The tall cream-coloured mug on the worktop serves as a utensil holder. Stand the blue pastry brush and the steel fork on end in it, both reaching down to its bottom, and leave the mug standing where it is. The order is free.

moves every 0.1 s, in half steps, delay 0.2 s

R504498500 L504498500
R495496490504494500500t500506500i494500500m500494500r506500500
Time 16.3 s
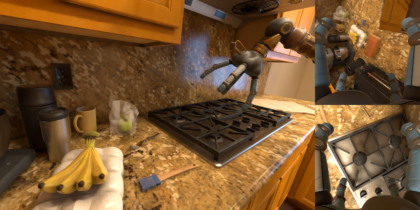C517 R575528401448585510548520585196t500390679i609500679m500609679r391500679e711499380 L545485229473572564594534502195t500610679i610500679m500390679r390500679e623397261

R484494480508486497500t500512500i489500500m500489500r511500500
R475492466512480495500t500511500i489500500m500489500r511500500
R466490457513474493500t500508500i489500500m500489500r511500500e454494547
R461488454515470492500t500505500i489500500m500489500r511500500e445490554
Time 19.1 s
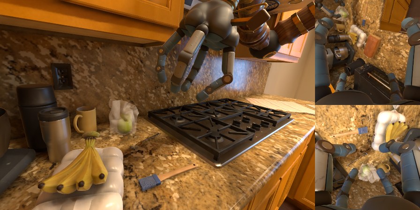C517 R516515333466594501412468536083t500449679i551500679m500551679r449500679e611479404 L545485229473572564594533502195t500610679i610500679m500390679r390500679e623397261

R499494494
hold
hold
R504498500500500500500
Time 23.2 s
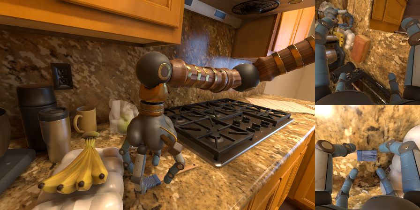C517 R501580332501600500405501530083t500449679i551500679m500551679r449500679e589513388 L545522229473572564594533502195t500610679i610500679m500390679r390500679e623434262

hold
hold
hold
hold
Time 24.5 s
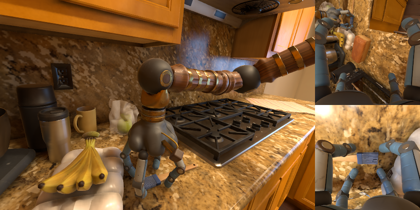C517 R501581332500600500405500531083t500449679i551500679m500551679r449500679e590513388 L545522229473572564594533502195t500610679i610500679m500390679r390500679e623434261

R502506500
R504506500
R504506500
R504506500
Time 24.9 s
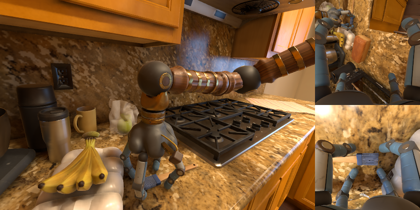C517 R501583332500600500405500530083t500449679i551500679m500551679r449500679e590514388 L545522229473572564594533502195t500610679i610500679m500390679r390500679e623434261

R504498500
hold
R502498500
hold
hold
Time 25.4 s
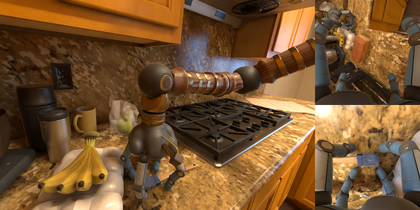C517 R501584332500600500405500531083t500449679i551500679m500551679r449500679e590514388 L545522229473572564594533502195t500610679i610500679m500390679r390500679e623435261

hold
Rt500501500i498500500m500498500r501500500
Rt500507500i493500500m500493500r507500500
R502498498t500512500i488500500m500488500r512500500
Rt500512500i488500500m500488500r512500500
Rt500512500i488500500m500488500r512500500
Rt500512500i488500500m500488500r512500500
R504498500t500503500m500495500r505500500
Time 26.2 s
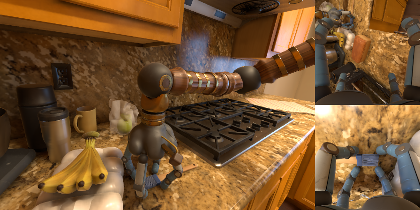C517 R501584332500600500405500531059t500461679i540500679m500539679r460500679e590514388 L545522229473572564594533502195t500610679i610500679m500390679r390500679e623434261

Rt500505497i492500496m500491496r509500496
Rt500511493i483500490m500481490r518500490
Rt500517491i476501486m501474486r526500486
Ri477502488m501476488r524499488
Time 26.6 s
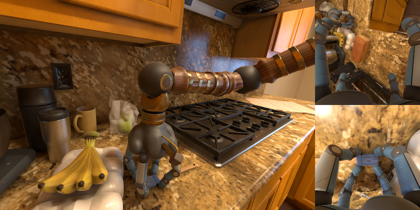C517 R501583332500600500405500531052t500465679i535499680m500536680r463500679e590514388 L545522229473572564594533502195t500610679i610500679m500390679r390500679e623435261

Ri478503490r522498490
Ri479503490r522497490
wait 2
R498468504502502502500
R493438511503506506500i479504490m502478489r522496490
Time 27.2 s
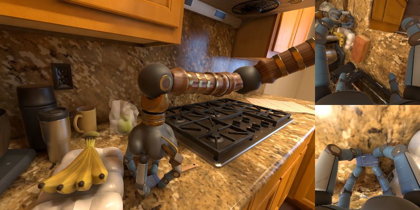C517 R501584332500600500405500530049t500466678i534498678m499534678r465501678e590514388 L545522229473572564594533502195t500610679i610500679m500390679r390500679e623434261

R489414515505508512500
R490404519508512515500
R490404523510516519500
R490414525512518523500i479505490m503478489r522495489
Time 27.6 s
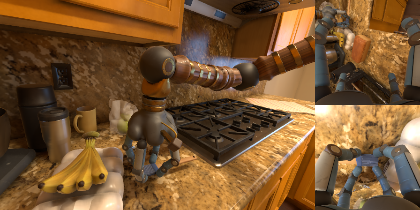C517 R498569335493600503407493535049t500466678i533499678m499534678r465501678e589508392 L545522229474572564594533501195t500610679i610500679m500390679r390500679e623434261

R491422527513520527500
R492428525511520529500
R494432523509520529500e511502509
R494432525509520529500i479505490m504478489r522494489e514524495
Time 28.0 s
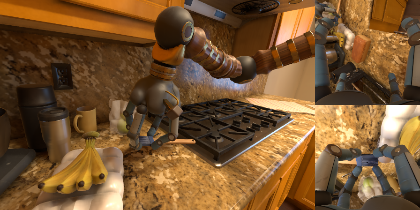C517 R495551341476596514416472547049t500466678i533499678m499534678r465501678e591504398 L545522229474572564594533501195t500610679i610500679m500390679r390500679e623435261

R493434527509518529500e512520495
R489438527509518529500
R483440530507518531500
R479444534505518534500e512516499
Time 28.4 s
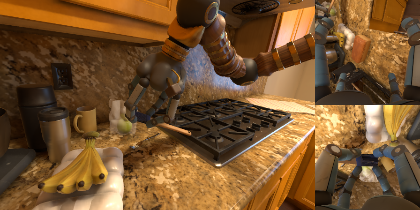C517 R492536347457587524432452556049t500466678i533499678m499534678r465501678e594507399 L545522229474572564594533501195t500610679i610500679m500390679r390500679e623434261

R474450537505516534500e515534488
R470456539505516534500i479506490m505478489r522493489e513526491
R464460544503516534500
R456466547504514536500
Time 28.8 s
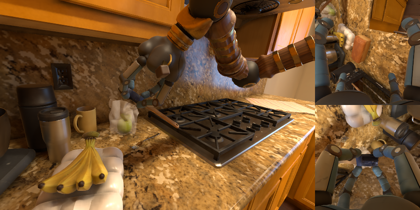C517 R485524355441574533454436562049t500466678i534499678m499534678r465501678e598511398 L545522229473572564594533502195t500610679i610500679m500390679r390500679e623435261

R451472551504512536500
R447474554502510536500
R441480556500510538500
R436484559500510538500i479507490r522492489
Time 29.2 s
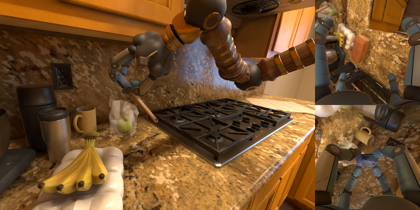C517 R475517365430558541477427564049t500466678i534499678m499534678r465500678e600513399 L545522229473572564594533502195t500610679i610500679m500390679r390500679e623435261

R434488561500508538500
R434488561500506538500
R436490559500504536500
R439490554499504534500m506478489e489506487
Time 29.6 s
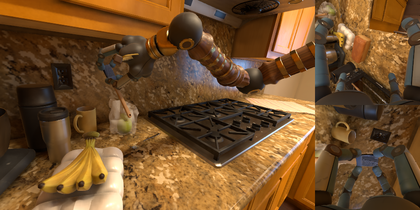C517 R460513378420538546503425566049t500466678i533499678m499534678r465500678e602516398 L545522229473572564594533502195t500610679i610500679m500390679r390500679e623434261

R452492543501502528500
R469494529500500520500
R487496515
R498498504500500504500
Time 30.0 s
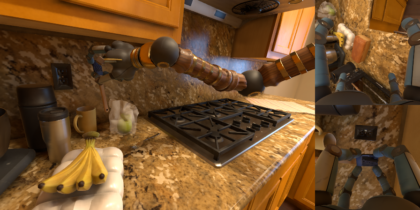C517 R445510391415517549524429566049t500466678i534499678m499534678r465500678e600518395 L545522229473572564594533502195t500610679i610500679m500390679r390500679e623435261

Ri480508490m507478489r523491489
R504498498
R500498500
R481498512
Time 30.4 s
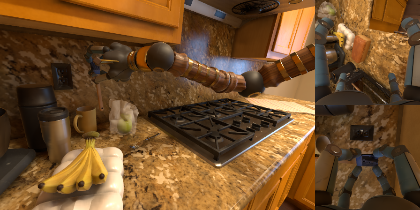C517 R443510392414514549526430567049t500465678i534499678m499534678r465500678e600519394 L545522229473572564594533502195t500610679i610500679m500390679r390500679e623435261

R458498526
R440498538
R430500545
R428506547
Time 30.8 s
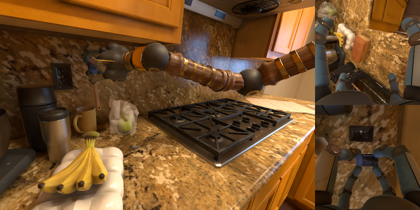C517 R436510397414514549527430566049t500465678i534499678m499534678r465500678e594514393 L545522229473572564594533502195t500610679i610500679m500390679r390500679e623435261

R436518543t499516492m508478489r523490489
R460544526500498500500
R487564511
R500572504
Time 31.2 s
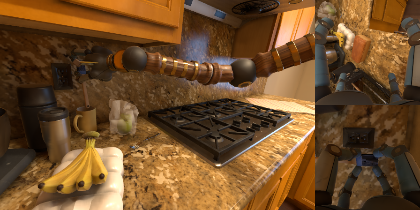C517 R420514406414514550527430566049t500465678i534499678m499534678r465500678e584507388 L545522229473572564594533502195t500610679i610500679m500390679r390500679e623435261

R502570502
R502562500
R504556500t499517493m509478490
R504546500
